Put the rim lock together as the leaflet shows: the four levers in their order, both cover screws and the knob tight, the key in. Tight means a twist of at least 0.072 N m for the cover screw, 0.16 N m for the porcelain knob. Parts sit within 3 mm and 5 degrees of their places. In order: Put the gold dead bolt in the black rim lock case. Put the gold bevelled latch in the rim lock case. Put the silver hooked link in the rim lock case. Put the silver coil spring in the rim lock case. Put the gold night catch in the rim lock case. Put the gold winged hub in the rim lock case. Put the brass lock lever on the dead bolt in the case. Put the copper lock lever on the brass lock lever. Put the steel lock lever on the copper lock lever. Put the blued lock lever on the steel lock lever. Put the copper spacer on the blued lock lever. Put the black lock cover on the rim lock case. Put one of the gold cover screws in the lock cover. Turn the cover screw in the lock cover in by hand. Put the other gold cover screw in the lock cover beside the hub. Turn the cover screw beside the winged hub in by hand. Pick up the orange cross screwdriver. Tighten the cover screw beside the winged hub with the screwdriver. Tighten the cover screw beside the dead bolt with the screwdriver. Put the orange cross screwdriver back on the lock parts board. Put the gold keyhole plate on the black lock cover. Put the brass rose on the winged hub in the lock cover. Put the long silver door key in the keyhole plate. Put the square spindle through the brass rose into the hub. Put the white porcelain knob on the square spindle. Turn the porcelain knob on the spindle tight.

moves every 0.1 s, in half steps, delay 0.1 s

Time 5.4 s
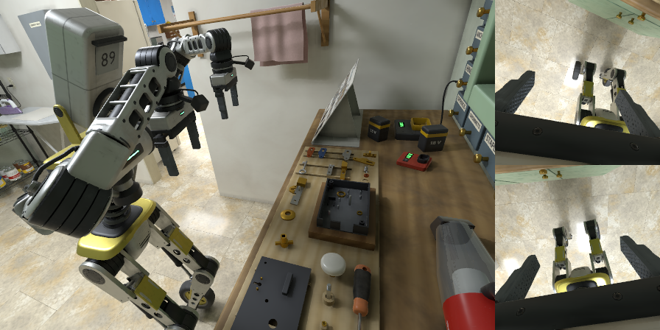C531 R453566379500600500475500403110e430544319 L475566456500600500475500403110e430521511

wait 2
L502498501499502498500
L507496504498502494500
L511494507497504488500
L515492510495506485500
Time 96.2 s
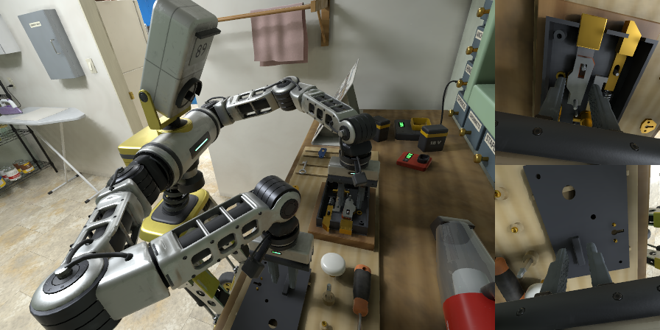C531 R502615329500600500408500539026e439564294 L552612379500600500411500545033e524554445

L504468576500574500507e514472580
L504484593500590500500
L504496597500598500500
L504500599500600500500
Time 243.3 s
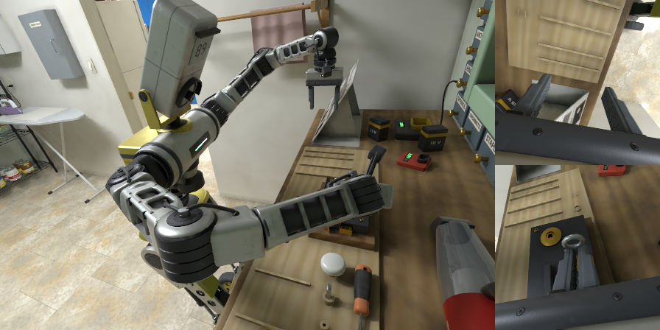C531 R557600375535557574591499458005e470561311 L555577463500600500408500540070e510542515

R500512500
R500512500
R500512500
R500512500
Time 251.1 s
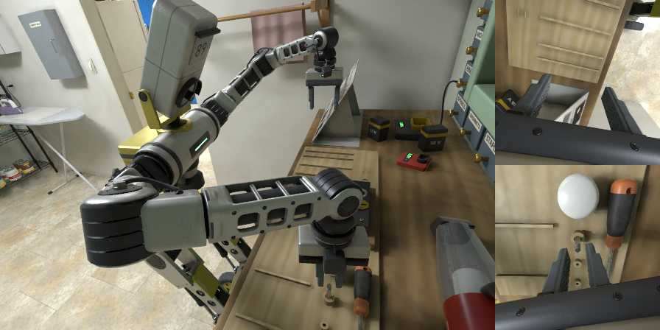C531 R523613323500600500599500484022e455545306 L555577463500600500408500540070e510542515

R500518500500498500500e502514495
R500510500e503512497
hold
hold
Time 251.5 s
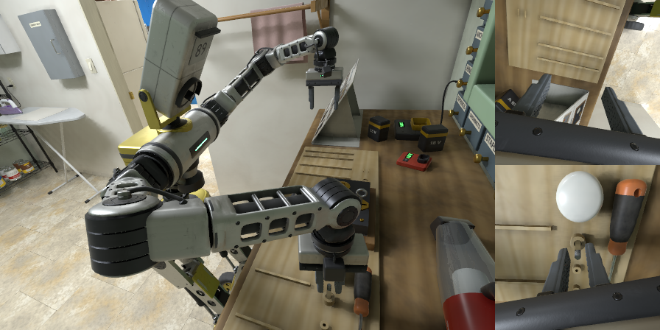C531 R523617323500600500599500486022e455548305 L555577463500600500408500540070e510542515

R500498500500500500478
hold
hold
hold
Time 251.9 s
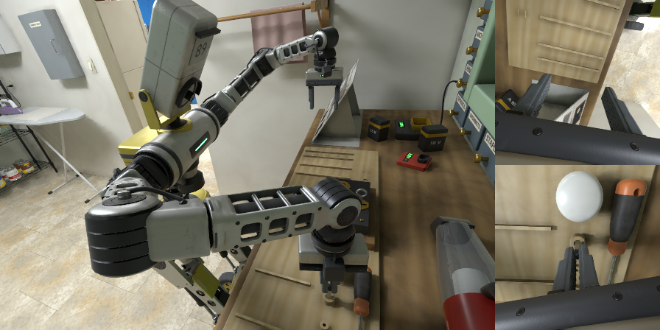C531 R523616323500600500599500486006e455548305 L555577463500600500408500540070e510542515

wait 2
R500482500
R502458506
R510430526
R520414552
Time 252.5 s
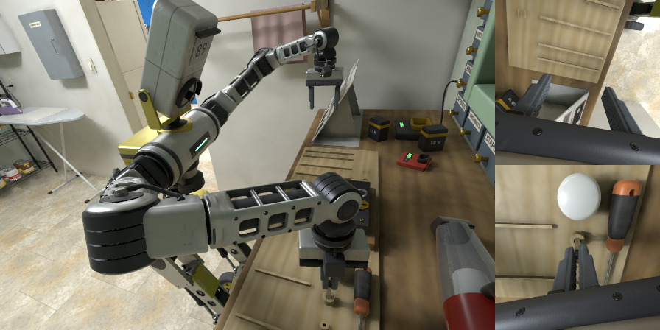C531 R523614323500600500599500486006e455546305 L555577463500600500408500540070e510542515

R532426582
R540452602
R544478612
R544494614500502500500
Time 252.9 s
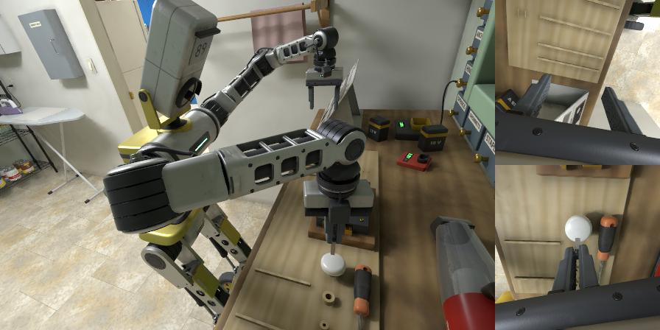C531 R530597340500600500599500486006e463539314 L555577463500600500408500540070e510542515

R544500614
R543500614e558494583
R544500614
R544500614
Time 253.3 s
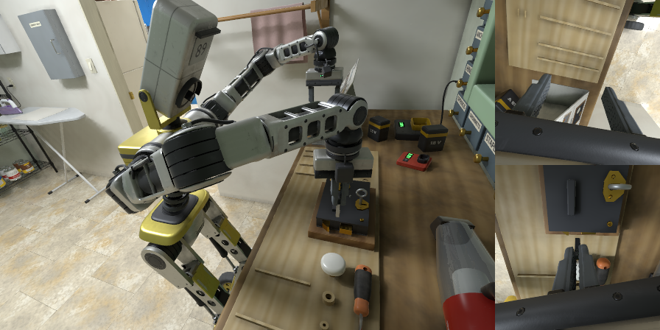C531 R540596365499600499599501485006e477537331 L555577463500600500408500540070e510542515

R544502612
R541504604
R531510580
R520516550
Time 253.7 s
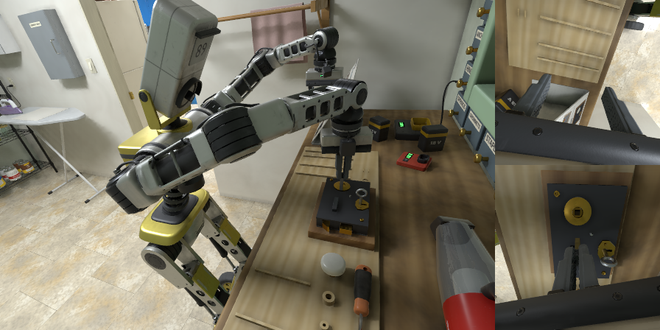C531 R549596389499600499599501485006e488541352 L555577463500600500408500540070e510542515

R509512522502502499500
hold
hold
hold
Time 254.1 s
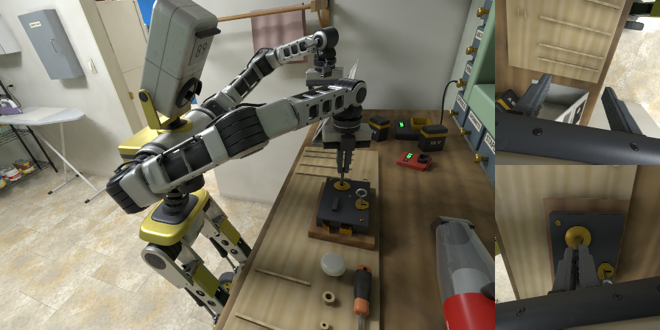C531 R552599396499600500599501484006e490544359 L555577463500600500408500540070e510542515

hold
R500504500
R500506500
R499506498
hold
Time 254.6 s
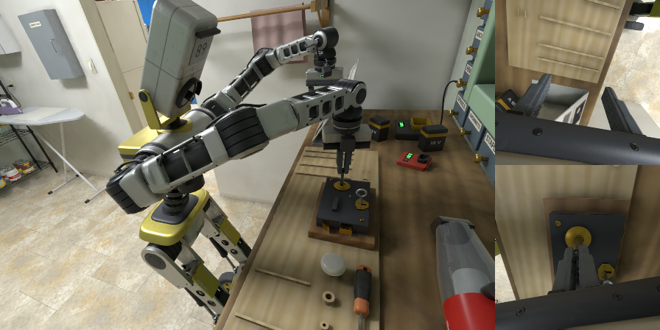C531 R552599396499600500599501484006e491544359 L555577463500600500408500540070e510542515

hold
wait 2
R501500502
R501504502
R500508500
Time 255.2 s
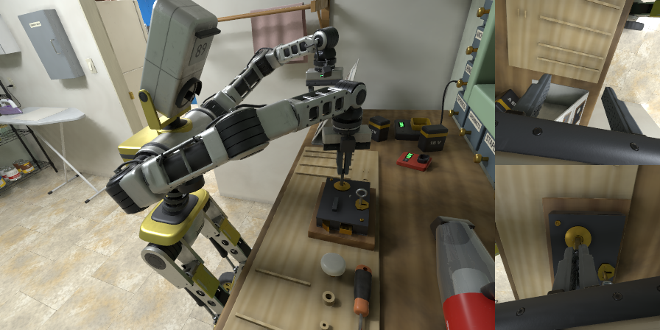C531 R552600396499600500599501484006e491544359 L555577463500600500408500540070e510542515

R502510499
R502510499
R500510500
R500510500
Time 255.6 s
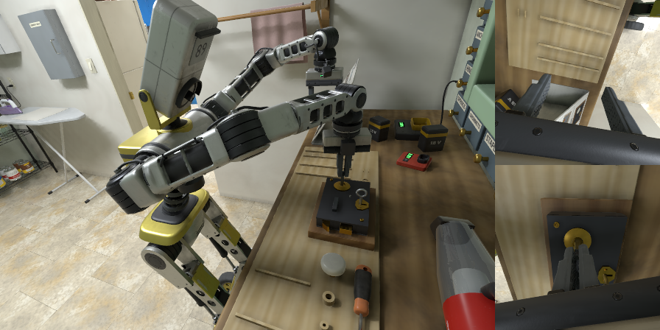C531 R552602396499600500599501484006e491545359 L555577463500600500408500540070e510542515

R500510500
R498512501
R498512501
R500510500
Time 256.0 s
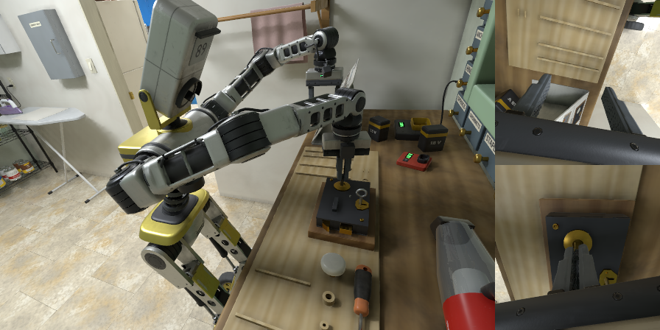C531 R552604396499600500599501484006e491546358 L555577463500600500408500540070e510542515

R502510499
R500510500
R500510500
R500510500
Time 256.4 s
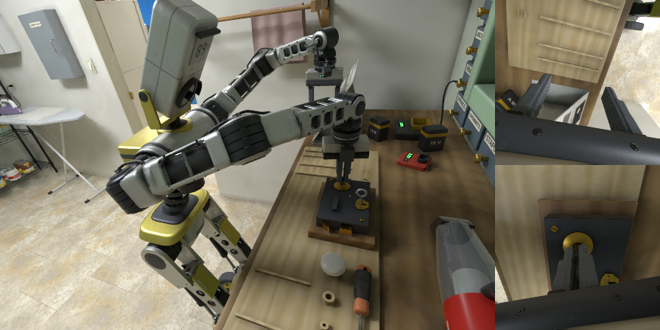C531 R552607396499600500599501484006e491547358 L555577463500600500408500540070e510542515

R500510500
R500510500
R500508500
hold
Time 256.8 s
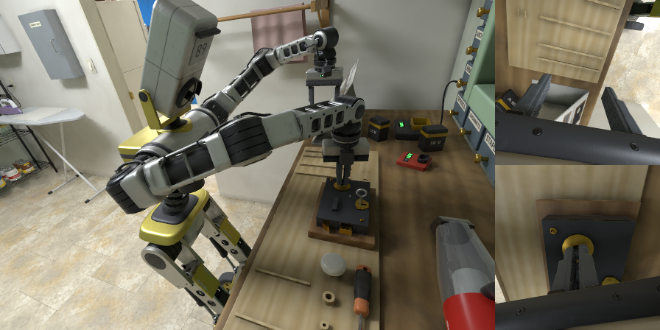C531 R552609396499600500599501484006e492548358 L555577463500600500408500540070e510542515

hold
hold
R500500500499500498514
R500500500499500498507
hold
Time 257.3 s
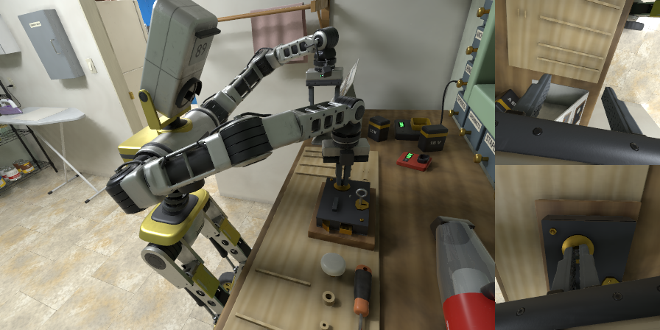C531 R552609396500600500599500484019e492548357 L555577463500600500408500540070e510542515

hold
R500490500
R500472500
R497464493500488500500
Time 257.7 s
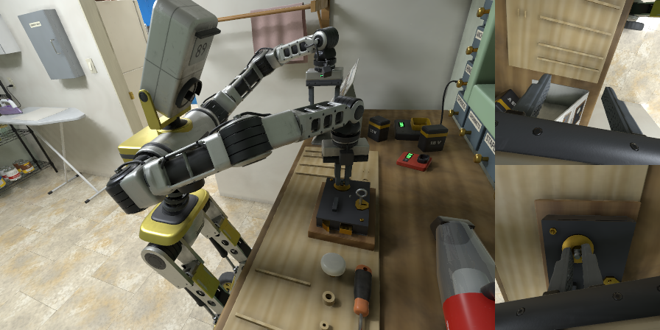C531 R552608396500600500599500484013e492547357 L555577463500600500408500540070e510542515

R493470481500472500500
R486484465501450502500
R481494445500424500500
R476498434500408500540
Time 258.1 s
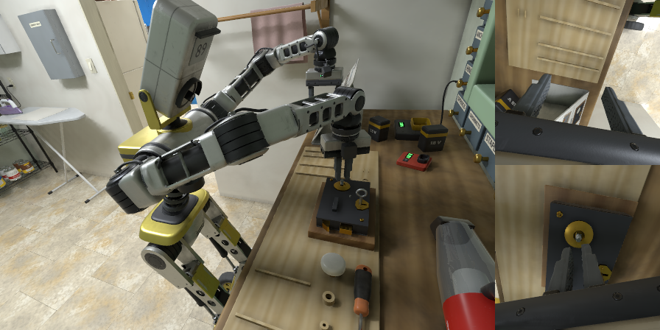C531 R550602392500600500600500505013e490544353 L555577463500600500408500540070e510542515

R474498433500402500540
R474500433498400501538
R474502433498400501500e471502436
R473502431501402502500
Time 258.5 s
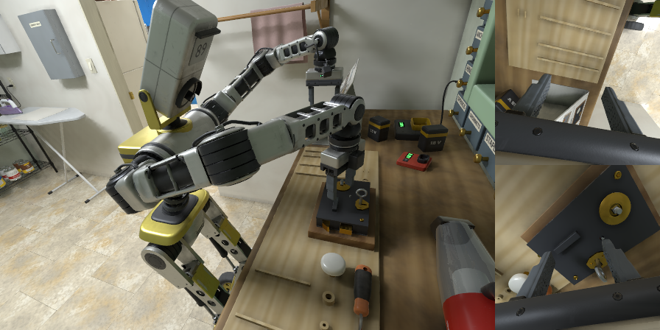C531 R545602378501600499571500570066e485545338 L555577463500600500408500540070e510542515

R473500431501402502500
R476500432500400500500
R476500432500400500500
R473502431500402500500
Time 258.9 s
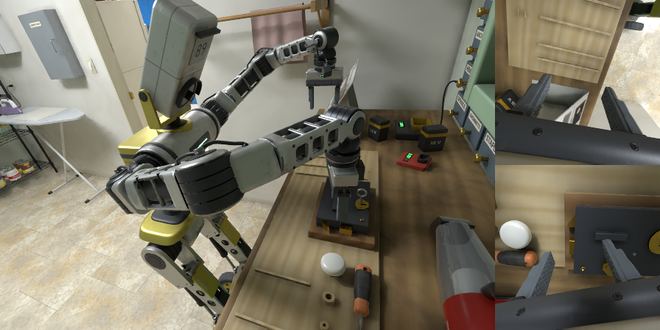C531 R539602363501600500504500600066e478547324 L555577463500600500408500540070e510542515

R474506433500402500500
R474520433499402503500e464516458
R476542434499402503500
R480550443500418500500
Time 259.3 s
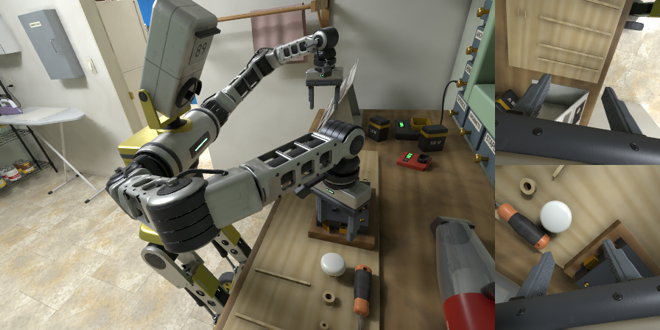C531 R533604348500600500436500576066e470551313 L555577463500600500408500540070e510542515

R485542461500442500500
R491524478500466500500
R497510493
hold
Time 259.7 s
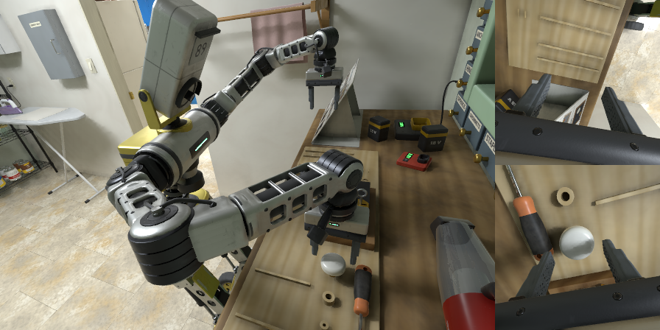C531 R530613338500600500408500539066e464557307 L555577463500600500408500540070e510542515

R498500501500500500500
hold
R500500500
R502504499
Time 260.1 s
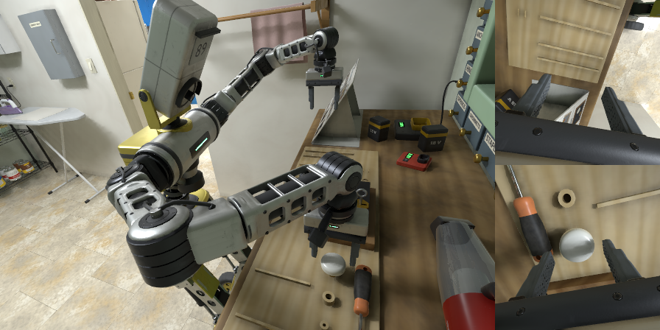C531 R529613338500600500408500538066e464557307 L555577463500600500408500540070e510542515

R500510500
R500520500
R500532500
R500534500
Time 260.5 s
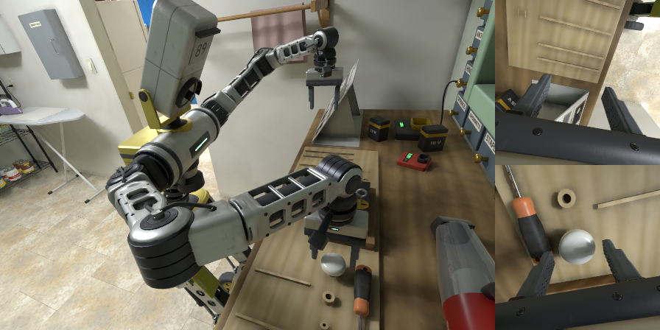C531 R529615338500600500408500538066e464558307 L555577463500600500408500540070e510542515

R499526498
R500514500
hold
R500500500
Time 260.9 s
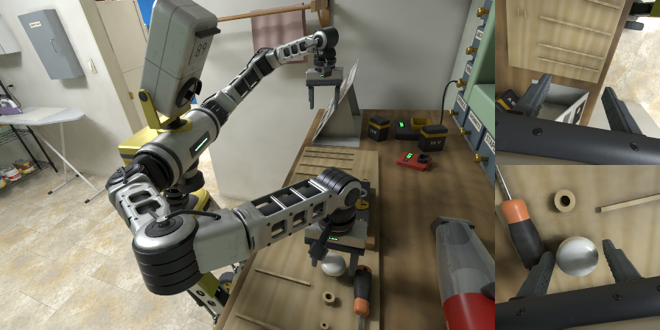C531 R529621338500600500408500538066e465560307 L555577463500600500408500540070e510542515

R500500500500500500460
R500500500500500500460
R500500500500500500460
R500500500500500500490
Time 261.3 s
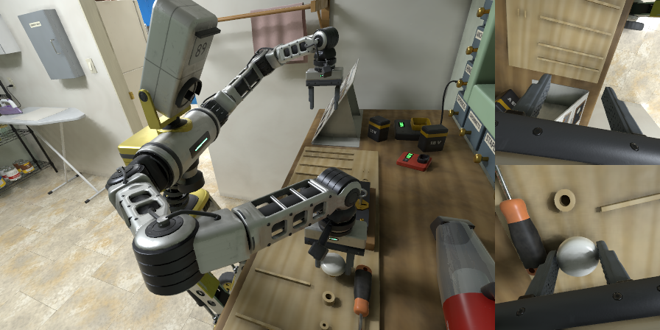C531 R530621338500600500408500538051e465560307 L555577463500600500408500540070e510542515

R500500500500500500490
R500500500500500500490
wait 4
R502482506500492500500
R506462515500482500500
R515432539500460500500
R523412560500434500500
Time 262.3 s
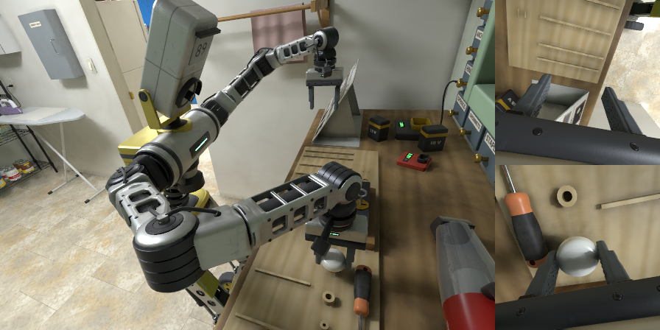C531 R530617340500600500405500532050e465559307 L555577463500600500408500540070e510542515

R529410575500416500500
R532424582500410500500e547464561
R533452586500406500500
R532480586500404500500
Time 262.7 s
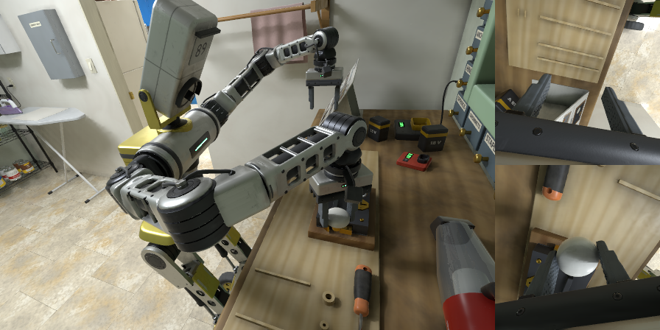C531 R536599355500600500403500475050e475551318 L555577463500600500408500540070e510542515

R533496584500406500500
R533500584501406497500
R531500585502404499500
R533498584500406500500
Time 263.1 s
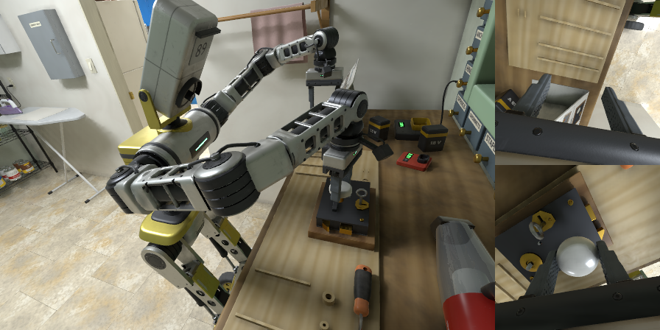C531 R543597374500600500444500417050e485552332 L555577463500600500408500540070e510542515

R533500584499408498500
R531502578501414497500
R523508558500434500500
R514512535500456500500
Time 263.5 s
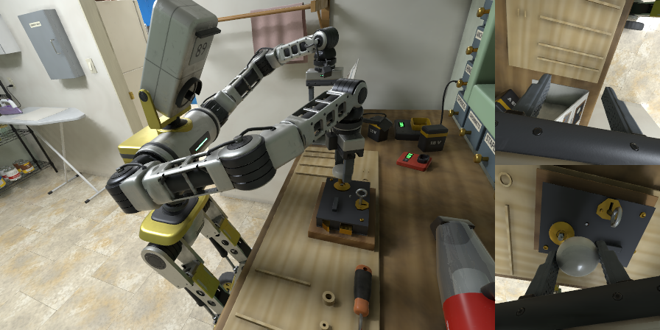C531 R551597392500600500510500400050e492554350 L555577463500600500408500540070e510542515

R507510517500478500500
hold
hold
hold
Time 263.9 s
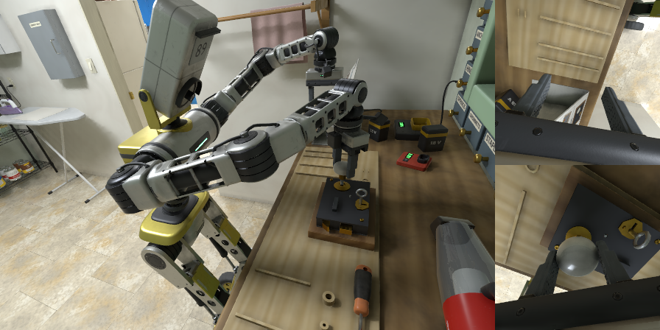C531 R552599397499600500530500405050e494555356 L555577463500600500408500540070e510542515

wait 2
R500502500
R500506500
R499510498
R501508497
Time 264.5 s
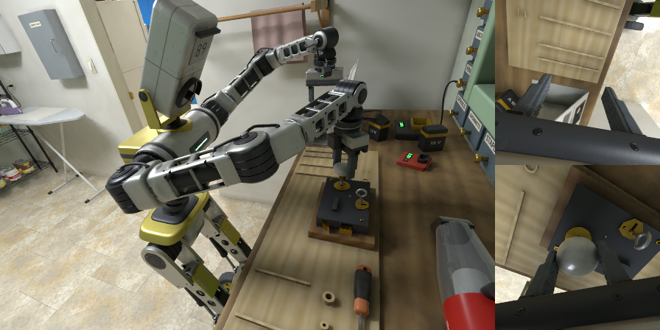C531 R552600396499600500530500404050e494555356 L555577463500600500408500540070e510542515

R500508500
R501508502
R500508500
R500508500
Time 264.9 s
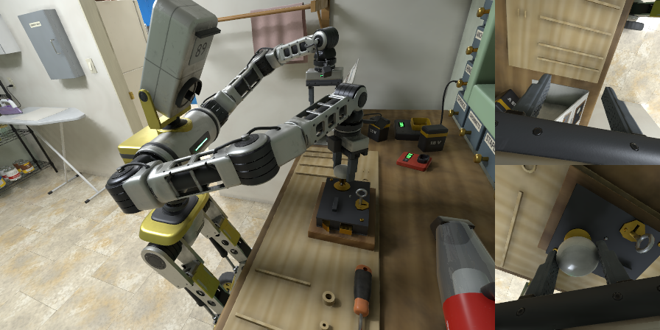C531 R553602396499600500530500404050e494556355 L555577463500600500408500540070e510542515

hold
hold
hold
R500500500499548498500
R500498500499596498500
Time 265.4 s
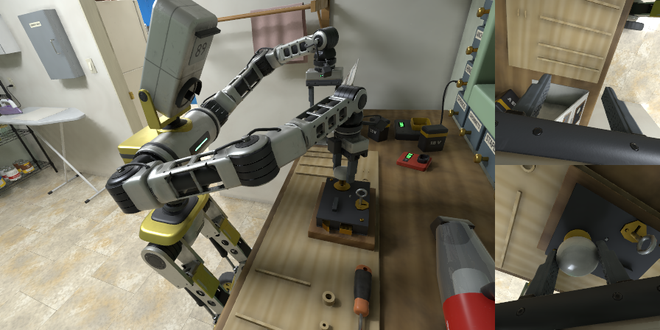C531 R552603396499600500530500404050e494557355 L555577463500600500408500540070e510542515

R500498500499612498500
R503498501502612499500e497488499
R503498501502614499500
R503498501499614498500
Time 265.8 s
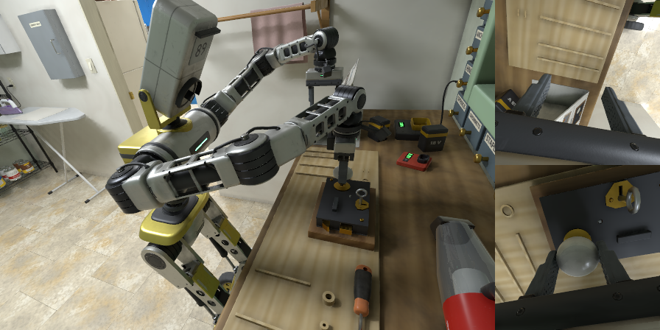C531 R552603396499600500454500411050e494556355 L555577463500600500408500540070e510542515

R503498501499614498500
R503498501501614497500
R503498503501614497500
R503498503499614498500
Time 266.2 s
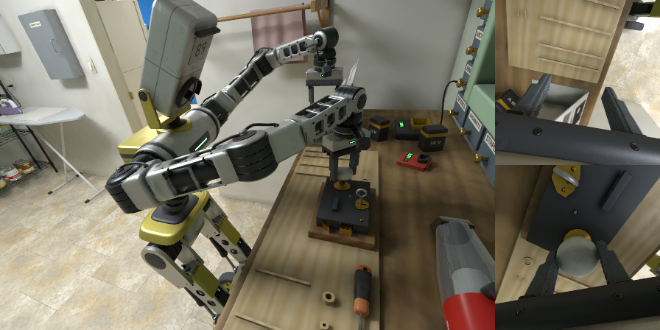C531 R552603396499600500403499477050e494554355 L555577463500600500408500540070e510542515

R503498503499614498500
R503498503501614497500
R503498503501614497500
R503498503501614497500
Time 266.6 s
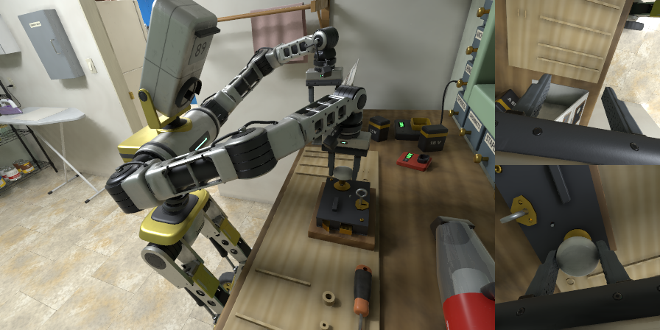C531 R552603396499600500419499559050e493553356 L555577463500600500408500540070e510542515

R505498502499614498500e493484505
R505498502499614498500
R503500503499614496500
R503500501500614496500
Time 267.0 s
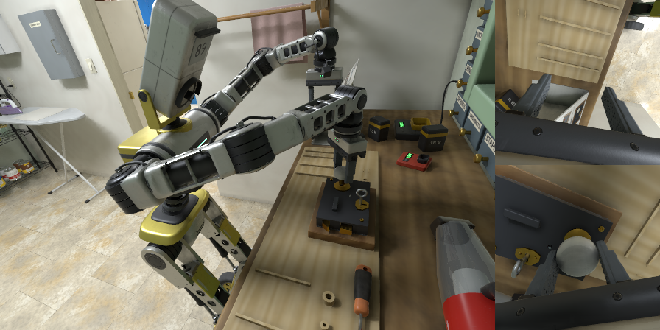C531 R552603396499600500492500600050e493551357 L555577463500600500408500540070e510542515

R504498500501614497500
R504498500502614499500
R503498501499616498500
R503498501499616498500
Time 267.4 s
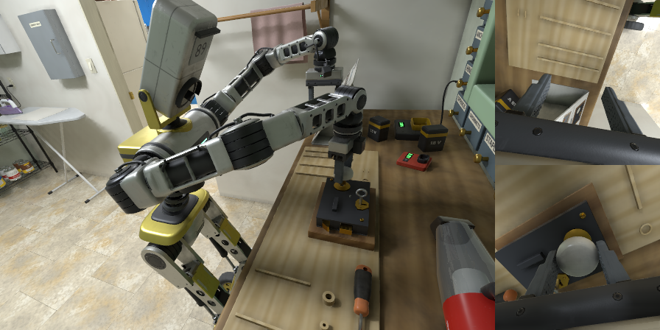C531 R552603396499600500562501578050e492549357 L555577463500600500408500540070e510542515

R503498501499614498500
R503498501499614498500
R503498501499614498500
R503498501499606498500
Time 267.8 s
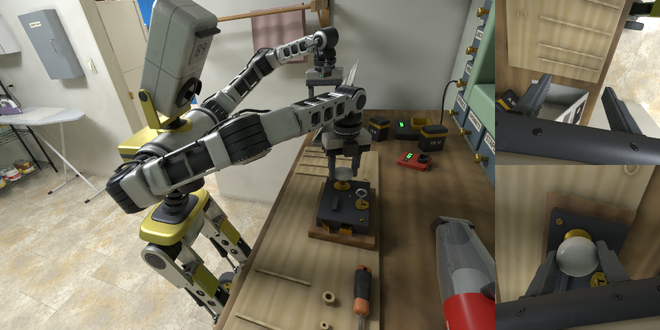C531 R552603396499600500600501492050e491546358 L555577463500600500408500540070e510542515

R503498501501566497500
R503498501501524497500
hold
hold
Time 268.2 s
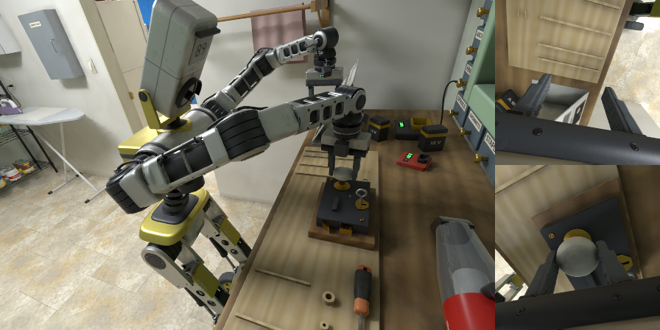C531 R552603396500600500583500444050e491545359 L555577463500600500408500540070e510542515

R503500501500450500515
R503500501500402500507
R503500501502386499500
R502500499502386499500
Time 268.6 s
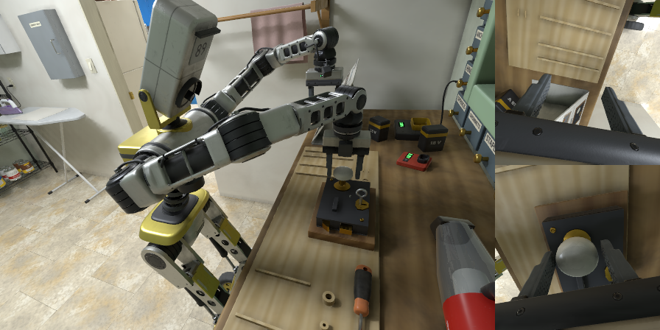C531 R552603396499600500597501477057e491546359 L555577463500600500408500540070e510542515

R499500498499386498500
R500500500499386498500e500502496
R500500500500386500500
R500500500500386500500
